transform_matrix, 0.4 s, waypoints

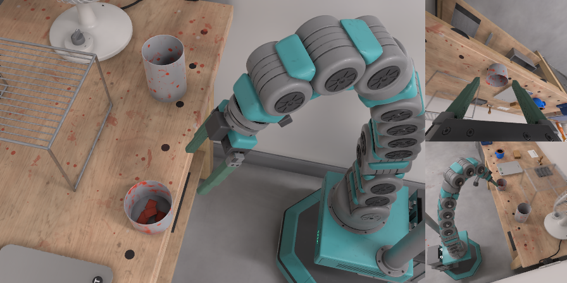R 468 261 1014, 45 24 -86, -47 88 0, 74. Camera 367 603 1671, 11 -52 -85, -98 -22 0
matrix: -0.758 -0.467 0.455 0.468 -0.400 0.884 0.242 0.261 -0.515 0.002 -0.857 1.014; gripper: 0.074

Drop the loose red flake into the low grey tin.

matrix: -0.761 -0.466 0.452 0.462 -0.401 0.885 0.239 0.257 -0.511 0.001 -0.860 1.015; gripper: 0.080
